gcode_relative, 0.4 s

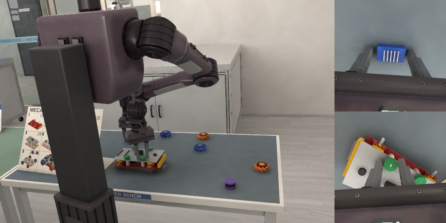R 244 16 877, 0 0 -100, -77 64 0, 29. L 486 255 816, 0 0 -100, -19 98 0, 65. Base. Camera -735 -740 1482, 80 50 -32, 50 -86 -9

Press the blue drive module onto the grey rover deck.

T1 G91 G1 X0.0 Y-0.2 Z1.4 A0.0 B0.0 C0.0 S63.7
T2 G91 G1 X0.2 Y0.2 Z1.7 A-0.1 B0.1 C0.0 S39.2
